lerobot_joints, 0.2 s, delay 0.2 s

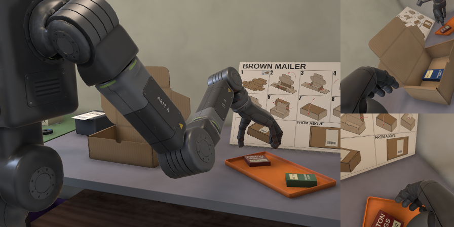R joints 30 18 -11 88 -4 -86 62, 573 -319 67, 16 13 -98, 62 -79 0, 76, tips 15 1 124, 21 92 126, 4 92 125, -12 93 122, -27 92 108. L joints -33 64 25 133 81 -38 -17, 348 272 177, 29 -24 -93, -71 59 -38, 80, tips 14 1 124, 21 -94 125, 4 -94 125, -13 -94 122, -28 -96 107. Torso joints 335. Base. Camera -514 -748 427, 81 54 -22, 55 -84 -4
{"right_j1.pos": 30.0, "right_j2.pos": 17.7, "right_j3.pos": -11.1, "right_j4.pos": 88.0, "right_j5.pos": -4.5, "right_j6.pos": -85.6, "right_j7.pos": 62.0, "right_grip.pos": 79, "right_thumb_x.pos": 14.9, "right_thumb_y.pos": 1.2, "right_thumb_z.pos": 124.5, "right_index_x.pos": 21.1, "right_index_y.pos": 92.3, "right_index_z.pos": 125.5, "right_middle_x.pos": 3.9, "right_middle_y.pos": 92.5, "right_middle_z.pos": 125.3, "right_ring_x.pos": -12.4, "right_ring_y.pos": 92.9, "right_ring_z.pos": 121.8, "right_little_x.pos": -27.0, "right_little_y.pos": 91.9, "right_little_z.pos": 108.2, "left_j1.pos": -33.2, "left_j2.pos": 64.3, "left_j3.pos": 25.1, "left_j4.pos": 133.2, "left_j5.pos": 81.4, "left_j6.pos": -38.4, "left_j7.pos": -17.0, "left_grip.pos": 83, "left_thumb_x.pos": 14.5, "left_thumb_y.pos": 0.7, "left_thumb_z.pos": 124.2, "left_index_x.pos": 21.0, "left_index_y.pos": -93.9, "left_index_z.pos": 125.5, "left_middle_x.pos": 3.7, "left_middle_y.pos": -94.0, "left_middle_z.pos": 125.3, "left_ring_x.pos": -12.7, "left_ring_y.pos": -94.4, "left_ring_z.pos": 121.7, "left_little_x.pos": -27.7, "left_little_y.pos": -95.8, "left_little_z.pos": 106.7, "t1.pos": 335.1, "forward.pos": 0.0, "left.pos": 0.0, "turn_left.pos": 0.0}

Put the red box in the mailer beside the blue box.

{"right_j1.pos": 27.7, "right_j2.pos": 17.0, "right_j3.pos": -11.5, "right_j4.pos": 84.4, "right_j5.pos": -5.8, "right_j6.pos": -80.0, "right_j7.pos": 63.5, "right_grip.pos": 79, "right_thumb_x.pos": 15.0, "right_thumb_y.pos": 1.2, "right_thumb_z.pos": 124.5, "right_index_x.pos": 21.0, "right_index_y.pos": 92.2, "right_index_z.pos": 125.5, "right_middle_x.pos": 4.0, "right_middle_y.pos": 92.3, "right_middle_z.pos": 125.3, "right_ring_x.pos": -12.3, "right_ring_y.pos": 92.7, "right_ring_z.pos": 121.7, "right_little_x.pos": -27.4, "right_little_y.pos": 94.0, "right_little_z.pos": 108.0, "left_j1.pos": -33.3, "left_j2.pos": 64.3, "left_j3.pos": 25.2, "left_j4.pos": 133.2, "left_j5.pos": 81.4, "left_j6.pos": -38.4, "left_j7.pos": -17.0, "left_grip.pos": 83, "left_thumb_x.pos": 14.6, "left_thumb_y.pos": 0.6, "left_thumb_z.pos": 124.2, "left_index_x.pos": 20.9, "left_index_y.pos": -94.1, "left_index_z.pos": 125.5, "left_middle_x.pos": 3.7, "left_middle_y.pos": -94.2, "left_middle_z.pos": 125.3, "left_ring_x.pos": -12.6, "left_ring_y.pos": -94.6, "left_ring_z.pos": 121.7, "left_little_x.pos": -27.2, "left_little_y.pos": -95.7, "left_little_z.pos": 106.4, "t1.pos": 335.1, "forward.pos": 0.0, "left.pos": 0.0, "turn_left.pos": 0.0}
